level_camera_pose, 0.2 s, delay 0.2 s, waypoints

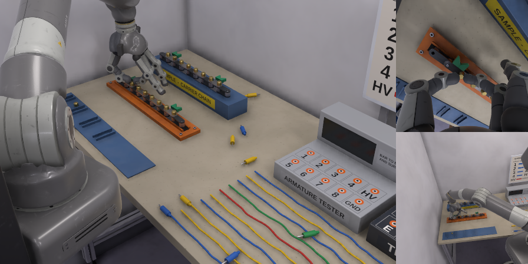R -223 710 1368, 1 100 1, 97 -1 -26, 6, tips 0 -17 158, 30 94 176, 0 13 159, -30 105 172. Camera 1557, -1 55 84, 100 3 0
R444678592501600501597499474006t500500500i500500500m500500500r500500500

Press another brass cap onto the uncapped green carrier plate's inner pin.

R444678592502600500597498474004t500499501r500501499
